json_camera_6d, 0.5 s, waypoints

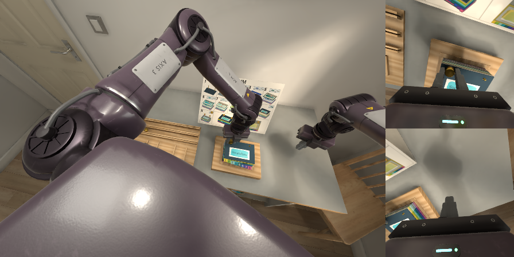R 494 84 645, 0 52 85, 85 45 -28, 0. L 197 64 719, 0 52 85, 100 2 -2, 25. Base. Head 39 58. Camera 754, 0 -53 -85
{"right": {"position": [0.494, 0.084, 0.645], "rotation": [0.529, -0.724, 0.443, 0.849, 0.449, -0.279], "gripper": 0.000}, "left": {"position": [0.197, 0.064, 0.719], "rotation": [0.026, -0.853, 0.521, 1.000, 0.020, -0.017], "gripper": 0.025}, "base": [0.000, 0.000, 0.000], "head": [0.674, 1.014]}

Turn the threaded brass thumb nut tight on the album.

{"right": {"position": [0.494, 0.084, 0.645], "rotation": [0.529, -0.724, 0.444, 0.849, 0.449, -0.279], "gripper": 0.000}, "left": {"position": [0.198, 0.065, 0.721], "rotation": [0.139, -0.845, 0.517, 0.990, 0.117, -0.076], "gripper": 0.040}, "base": [0.000, 0.000, 0.000], "head": [0.674, 1.014]}
